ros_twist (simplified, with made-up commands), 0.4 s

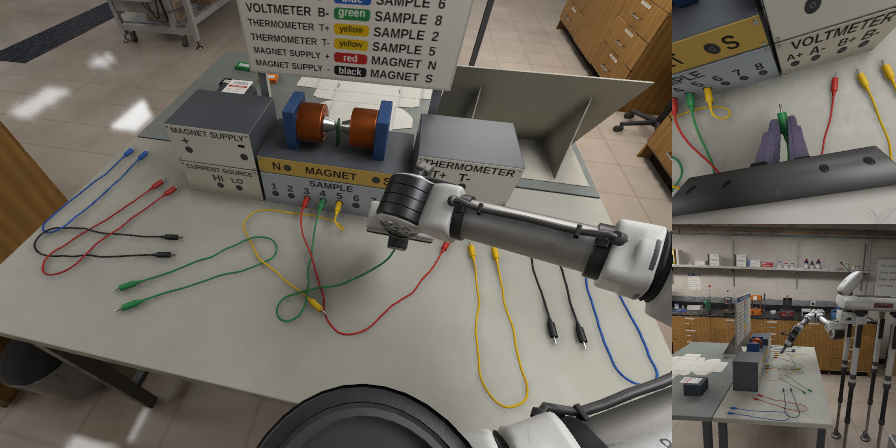R 679 -17 98, 52 -3 -86, -4 -100 1, 12. Base. Head 12 49. Camera 246 16 595, 65 14 -75, 21 -98 0

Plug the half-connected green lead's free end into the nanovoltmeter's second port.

twist: {linear: {x: 0.078, y: -0.152, z: -0.094}, angular: {x: 0.00, y: 0.00, z: 0.08}}
gripper: {position: 0.000}
cmd_vel: {linear: {x: 0.000, y: 0.000}, angular: {z: 0.000}}
head: {pan: 0.00, tilt: 0.00}
